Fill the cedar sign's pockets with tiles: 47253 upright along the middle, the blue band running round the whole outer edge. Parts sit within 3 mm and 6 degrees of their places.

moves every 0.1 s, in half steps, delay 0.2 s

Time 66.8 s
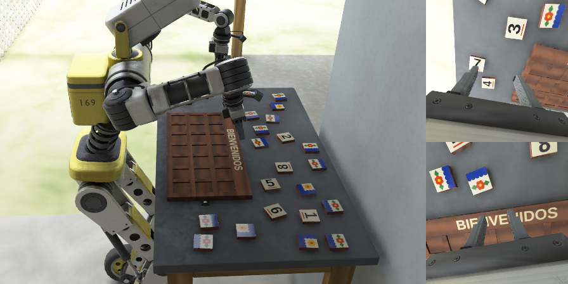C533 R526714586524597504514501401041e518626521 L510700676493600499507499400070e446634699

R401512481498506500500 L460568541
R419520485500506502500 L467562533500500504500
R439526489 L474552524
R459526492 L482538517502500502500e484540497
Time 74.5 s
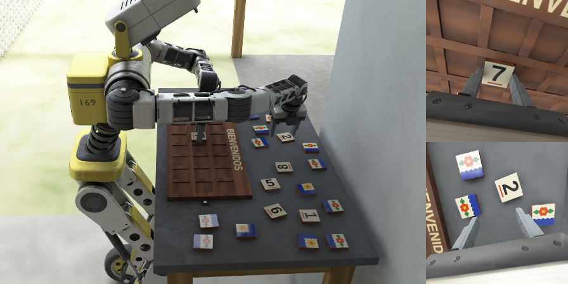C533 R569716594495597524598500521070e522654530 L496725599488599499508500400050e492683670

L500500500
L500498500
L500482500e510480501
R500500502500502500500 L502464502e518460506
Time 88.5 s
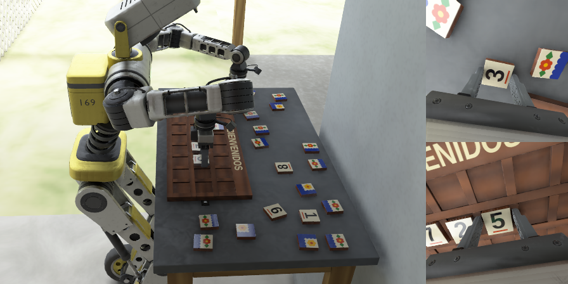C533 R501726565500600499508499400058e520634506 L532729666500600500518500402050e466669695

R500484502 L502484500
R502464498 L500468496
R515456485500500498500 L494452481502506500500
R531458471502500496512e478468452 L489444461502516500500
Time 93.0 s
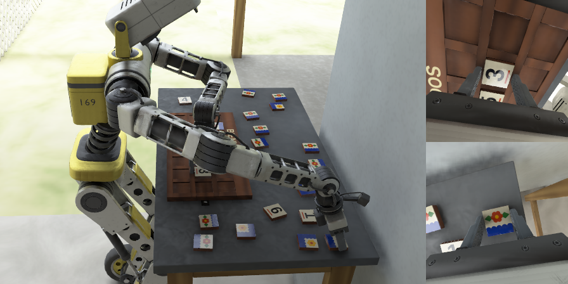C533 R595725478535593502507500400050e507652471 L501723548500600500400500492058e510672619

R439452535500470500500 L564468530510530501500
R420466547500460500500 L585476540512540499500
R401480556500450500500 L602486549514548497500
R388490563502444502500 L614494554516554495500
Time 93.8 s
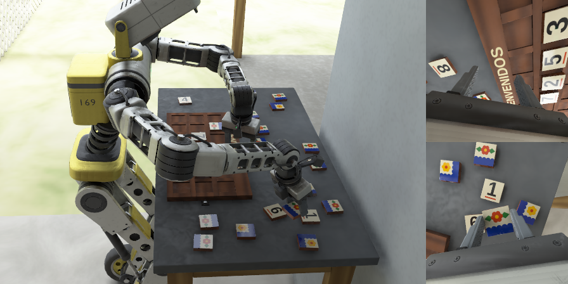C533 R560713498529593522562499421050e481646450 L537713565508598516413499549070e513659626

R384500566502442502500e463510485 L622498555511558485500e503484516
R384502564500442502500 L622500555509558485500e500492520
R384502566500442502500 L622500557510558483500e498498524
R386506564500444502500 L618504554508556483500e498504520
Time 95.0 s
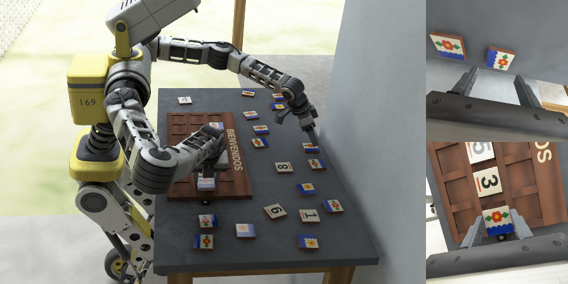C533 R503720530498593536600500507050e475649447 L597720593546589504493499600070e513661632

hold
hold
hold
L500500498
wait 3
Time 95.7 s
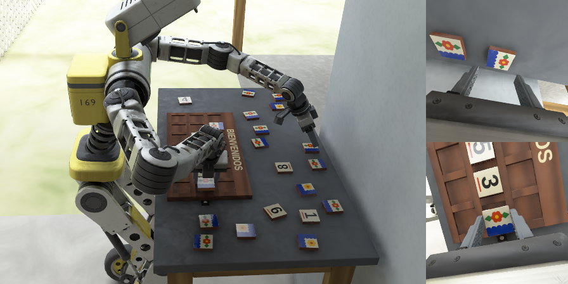C533 R503720530498593536600500507050e475649447 L597719592546589504493500600070e513661631

R496502500500498500500
R492506501 L498504500
R494512501 L496516502
R498514500 L496530504498500502500
R500516500e504512500 L498534504
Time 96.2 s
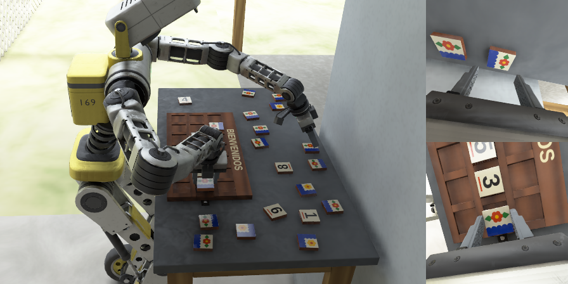C533 R502721530497593536600500508050e475650447 L596720592546588504492500600070e513661631

R500516500 L498530502500500500500
R500512500 L500520498
R500512498500500500510 L500512500500500500471
R500510498500500500508
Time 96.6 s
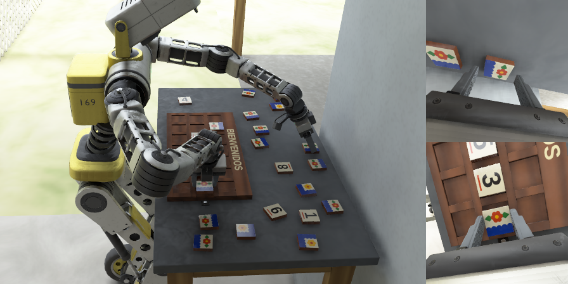C533 R502723530497593536600500508050e476651447 L596727593546589503493500600070e512665631

L500502500
hold
R500496500 L500498500
R500482500 L500484500
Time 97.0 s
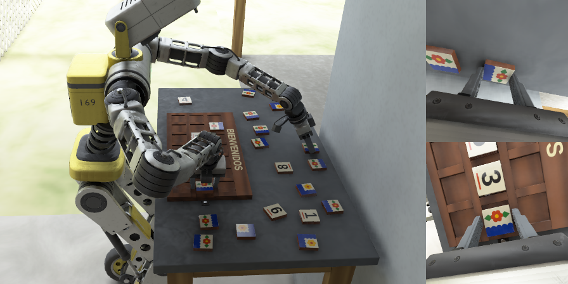C533 R502725530497594535600500508058e476652448 L596728593546589503493500600050e512665631

R502464498 L498466500500498500500
R517460487 L480454498500488500500
R536464475500502500512 L460452495500478500500
R556472459 L438456493500466500500e502462526
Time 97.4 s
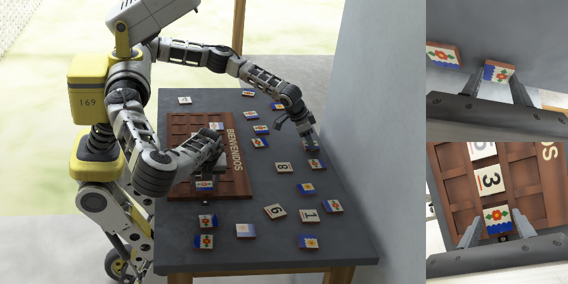C533 R503720529498593535600499508058e473651447 L595723593546589504491500600050e512662633

R573480444500502502500 L416466491500454500500
R590490434500504500500 L397480489502442502500
R601496426 L387492488502434502500
R605500423500504500500 L383498484500434502500
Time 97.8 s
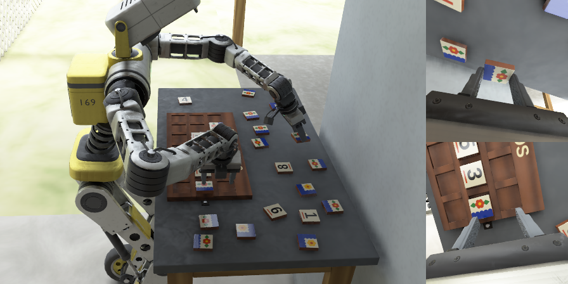C533 R517714519498593536600500506070e472650446 L579714591543589517462501593050e512655638

R605500423e541486516 L381500486500434502500e504504482
R605502423498504500500 L379502485500432502500e502502478
R605502423e529490517 L379502483500432500500e503480470
R605504423498504500500e561502533 L379504483500432502500e501456466
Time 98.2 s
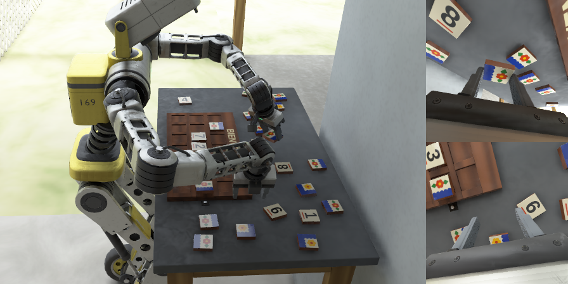C533 R540713502498593536600500504070e480647450 L553714588529589535422501563050e513656635

R605508425498504500500e574500545 L381504486500434502500e499448466
R594514434 L395512489500440502500e499460468
R577520442498502500500 L413520490502448502500e500490480
R556528457498504500500 L433526490500462502500e501514486
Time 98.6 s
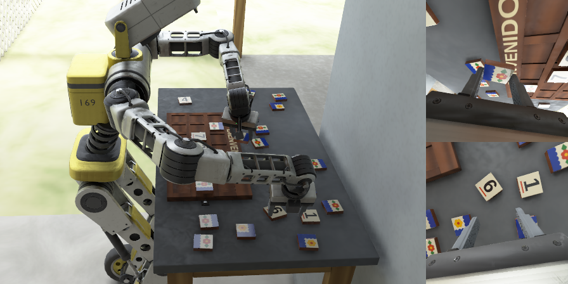C533 R563714485499593536600500501070e495648459 L528714585510589545402502518050e513646628

R538532473 L452528494500474502500e501516492
R519522486 L476516496500486502500
L494504497
hold
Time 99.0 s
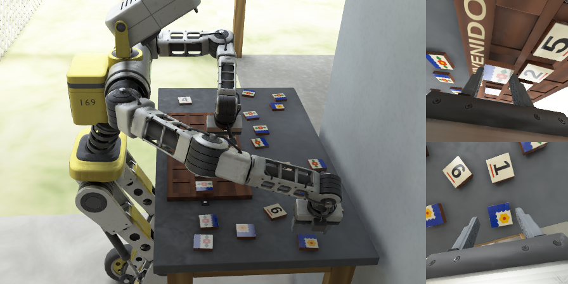C533 R574720477500593536600500500070e504653468 L515720583497589546400501492050e513649626

hold
hold
hold
L500500502
hold
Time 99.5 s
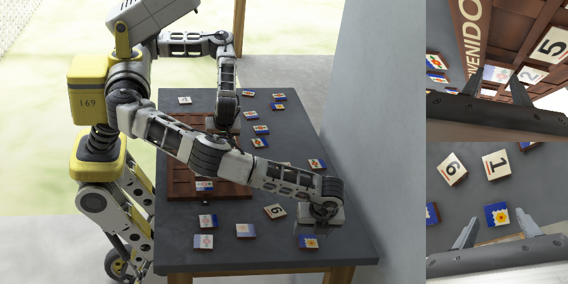C533 R574720477500594535600500500070e504653468 L514720583496589546400500491050e513649626

hold
hold
R499504506
R499508512500502500500 L500502500
R499514512 L502510500
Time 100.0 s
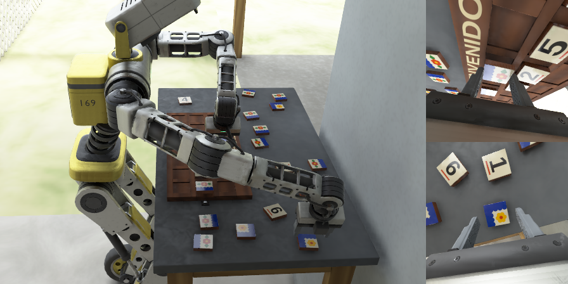C533 R574721477500594535600500500070e504653468 L514720583496589546400500491050e513649626

R499522510 L502516500
R499528506 L502518500
R500528502 L502516500
R500518500 L500512500
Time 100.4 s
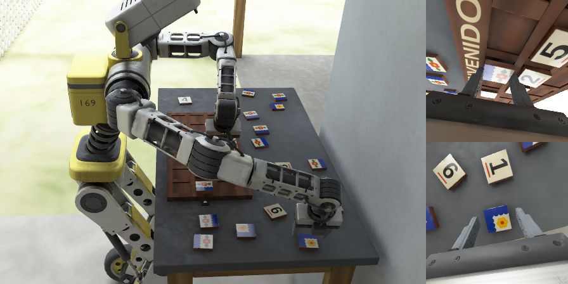C533 R574725480500594535600500499070e504655468 L515723583496589546400500491050e513651626

R500510500500500500471 L498506500500502500510
L500504500500502500508
hold
R500500500
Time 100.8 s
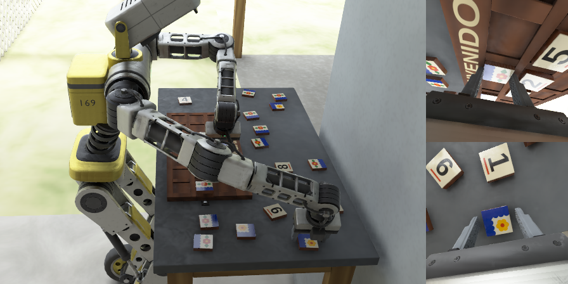C533 R574728479500594535600500499050e505657468 L515725583497589546400500492058e513652626

R500498500 L500498500
R500484500 L500482500
R498466504 L500464502
R488446519 L503462514
R477434538e469454469 L508468527500502500512
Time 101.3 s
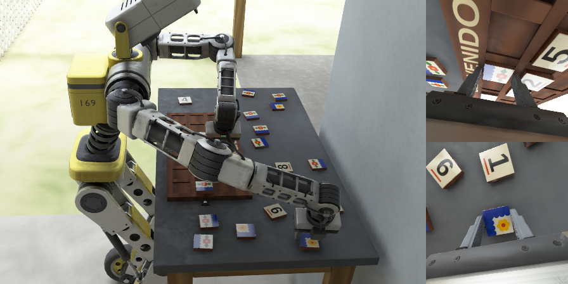C533 R574726480500594535600500499050e504655467 L515722583497589546400500492058e513649627

R463440559 L512472543500504500500
R449456578 L517474558500504500500
R439476597500498500500 L522482570500506500500
R432488611e475486482 L525488578500508500500
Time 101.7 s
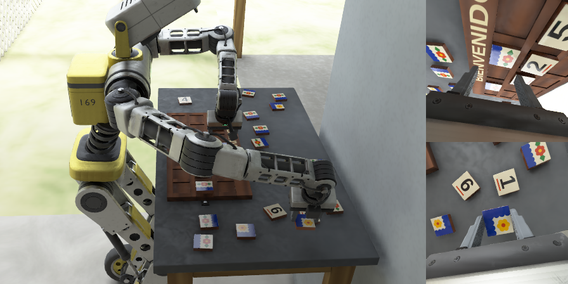C533 R567713490501594535600500499050e496647460 L517715591498589546400500494070e512645636

R428494614502496502500e489486493 L525494582500506500500
R428498612e500486502 L525498582500506500500
R428500612e509488509 L525500580502508500500
R428500614500498500500e519484518 L523500580502508500500
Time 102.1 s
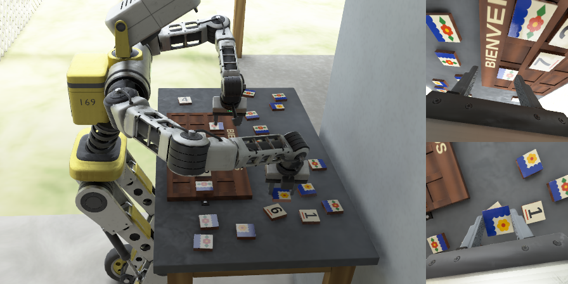C533 R553710514500594535600500500050e493644457 L522713608500589546400500499070e508642653

R428500614 L523498582500506500500
R428500612502498500500 L525498582500506500500e465492561
R430498612502496502500 L525500580500508500500e465488551
R430500610 L525500580500508500500
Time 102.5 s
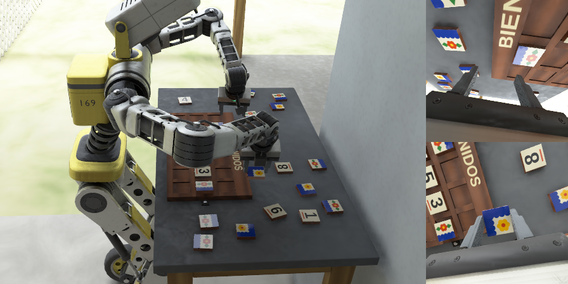C533 R537710539500594535600499502050e499640463 L528712627502589546400500505070e501640667

R430500610 L525500580500506500500
R428498612500498500500 L525500580502506500500
R430498612e553476605 L525500580502508498500
R430500612e546478616 L523500582500508498500
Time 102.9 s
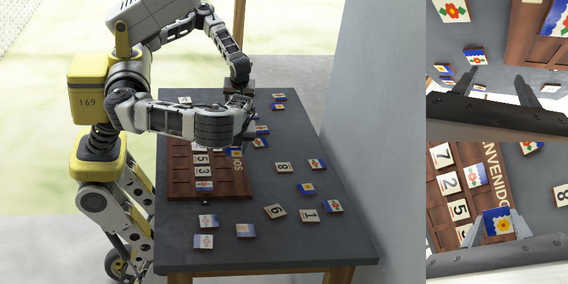C533 R521710564499594535600500504050e511636480 L533712645504589545401500510070e492640678

R430498610502498500500e536484622 L523500582500506500500
R430500610e525490627 L525500580500506500500
R432500613e515498630 L525500580500508500500
R430500612500498500500e500500635 L525502580500508500500
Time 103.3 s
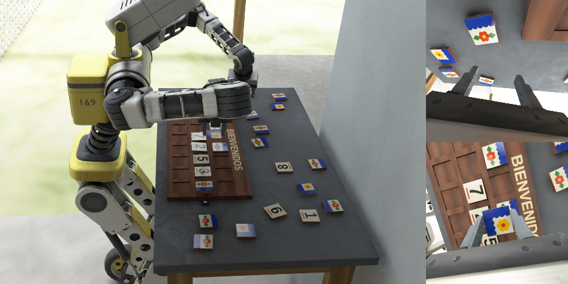C533 R505710589498594535600500506050e519631508 L539713663507589545401500516070e484641686

R430502610e489504632 L525504580500506498500
R430506608e479512625 L523508578502506498500
R439516597502498500500e472520610 L520518570502506500500
R451528582e472526590 L517524560500506500500
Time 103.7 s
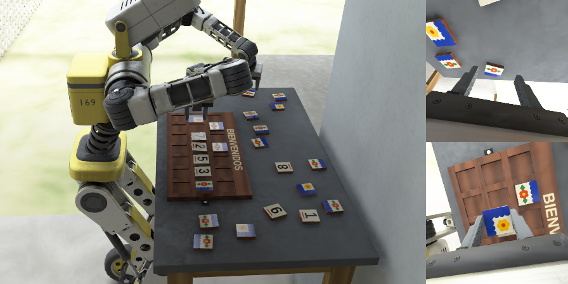C533 R489711614498594534600500507050e517633537 L544713681510589545402500521070e478642690

R465536561e478538566 L514526543
R476540540e491554539 L510524529500502500500
R490528519e499542516 L505514514
hold
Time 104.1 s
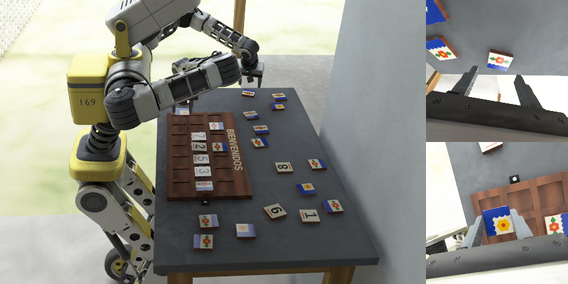C533 R478718630498594535600500508050e512642553 L548719693511589544403500524070e478645691

hold
hold
hold
hold
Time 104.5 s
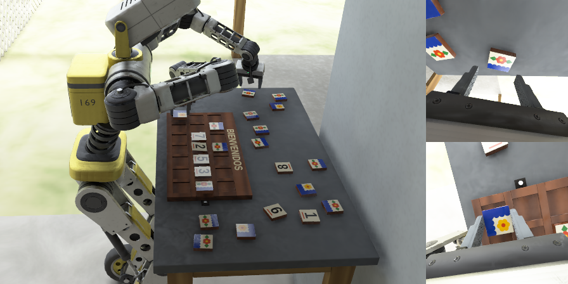C533 R478720632498594535600500507050e512643554 L548720694511589544403500525070e478645691

R498502502500498500500
R494506503e502516500 L500502500
R494512503e502528502 L496516502
R498516502e502528500 L494530501
R500518500e502530500 L496534502500502498500
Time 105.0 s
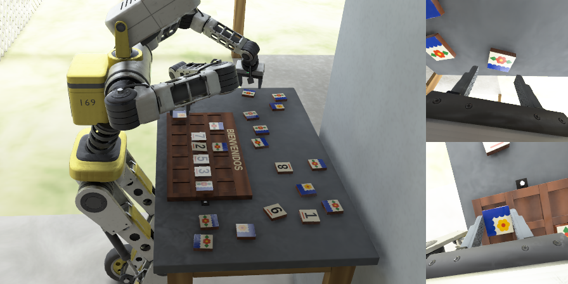C533 R477721632497594535600500508050e513647554 L548721694511589544403500525070e478646691

R500516500e504530496 L498530500
R500512500e503522494 L500520500500500500500
R500512500500500500510e500520500 L500512500500500500471
R500514500498500500508e500512500 L500504500500500500500
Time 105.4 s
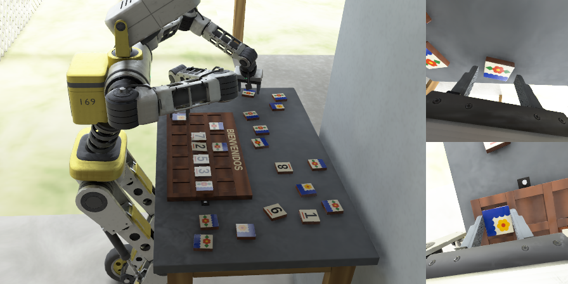C533 R477724632497593535600500508050e513652553 L547727694512589545403500525070e479648690

Re500510500
R500502502
R500500502 L502498502
R500484502 L500484502
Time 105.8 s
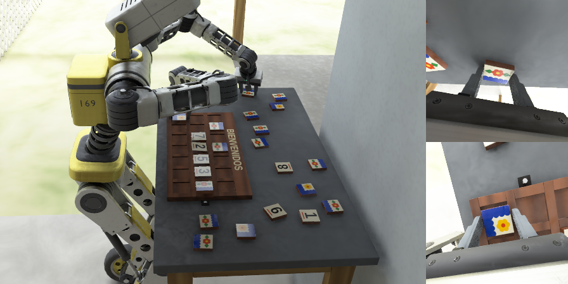C533 R477725632497594534600500508058e513654553 L547728694512589545403500525050e478649690

R502464498 L498466498500498500500
R515454485500506500500 L489456487500492500500
R533454471498512500512 L480454476500484500500e494474501
R552462452496520500500 L467458463500474500500
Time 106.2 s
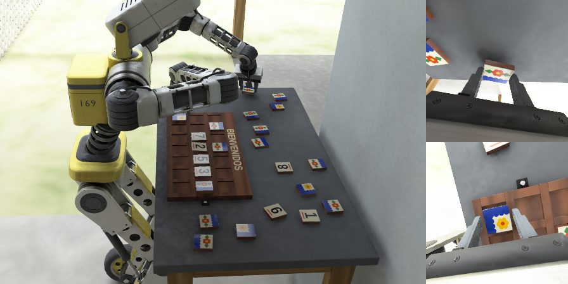C533 R478719631498594534600500506058e514651551 L546722693511589545403500523050e477647691

R566472437494526501500 L456464450500466500500
R579484427492530501500 L447476439500458502500
R589494417490534501500 L442486433500454502500
R594500412490538503500e516484413 L440492429500452500500
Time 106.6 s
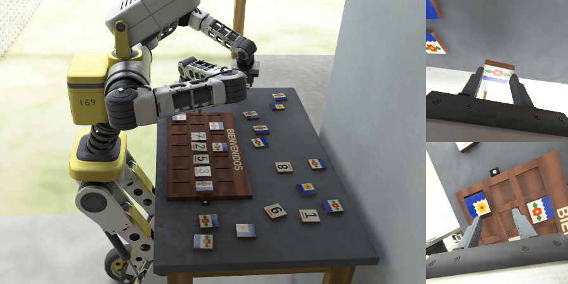C533 R493712618504595530599500488070e520645537 L537714683500589546400501498050e477643691

R594500412490538503500e509484414 L438496428500450500500
R592500414492536503500e503488420 L438500428500450502500
R592502414492536503500e499494422 L438502428500450502500
R594502414490536503500 L438502428500450502500e517498487
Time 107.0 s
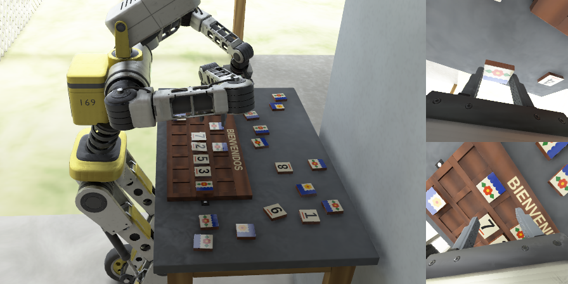C533 R513712598509597522592501460070e522642517 L523713667483589543408501462050e480642688

R594502412490536505500 L438502428498452502500
R594500414492536505500 L438502428498452500500
R592502414494536505500 L436502428500450500500
R592502414494536505500 L438500428500450502500
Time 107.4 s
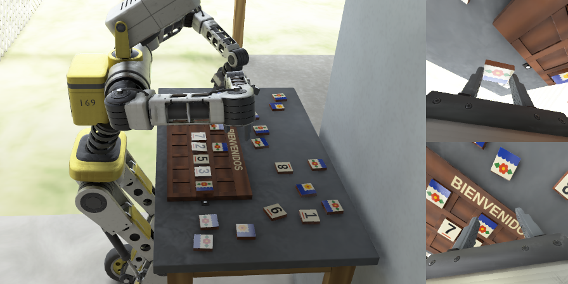C533 R534712579510599513577501436070e521642502 L510713651468589534428501431050e483643686

R594502412494536505500 L438502428498452502500
R594502412493536507500e492500475 L438502428498452500500e504500498
R592502414493538507500 L438502428498450500500
R594502414494538505500 L438506428498450500500
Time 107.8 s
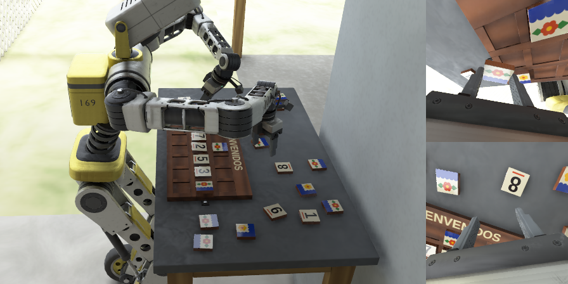C533 R555713559507600506556501417070e518644493 L496713636458589520458501409050e485644685

R592508416495536508500 L440510429498452502500
R581516427497530506500 L447516437498456502500
R568526438498526504500 L457522446498462500500
R550534454498520504500 L467528459500472500500
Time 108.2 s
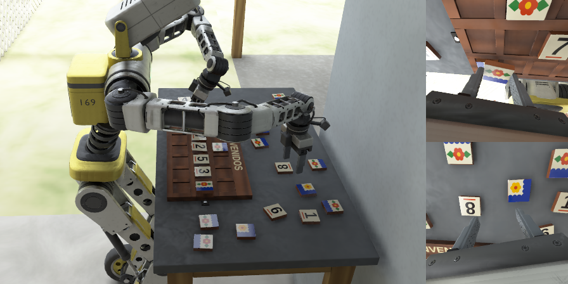C533 R575714541502600501532501405070e519648494 L483715621454589504493501400050e486646685

R535538471498512502500 L478526472500482500500
R517524485498506500500 L487516487
L496504498498498500500
R500500500 L500500500
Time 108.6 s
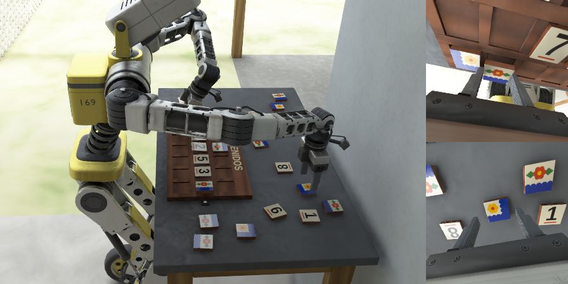C533 R583721533499600500521500402070e521653499 L477720615454589497507501400050e488649683

hold
R502504500 L500502500
R506516501500502500500 L502510500e504498496
R508528503500504500500 L504518498
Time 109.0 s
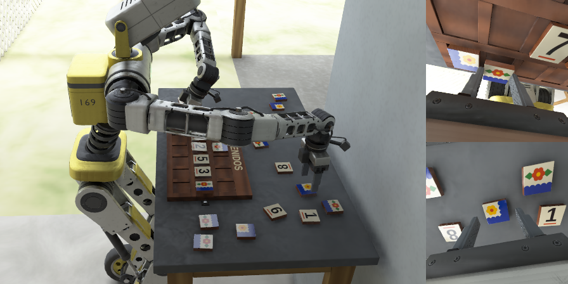C533 R583721533500600500521500402070e521653499 L477720615454589496508500400050e488649684

R506534503 L504518498
R502530500 L500516500
R500520500500500498500 L500512500
R500512502500500498471 L500506500500500500510
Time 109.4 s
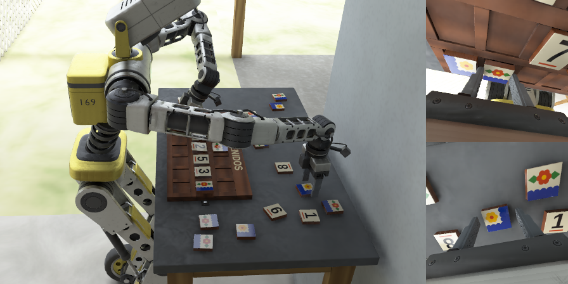C533 R584728533500600500519500402070e521657502 L478724614454589496508500400050e489650683

L500504500500500500508
hold
hold
R500498500 L500498500
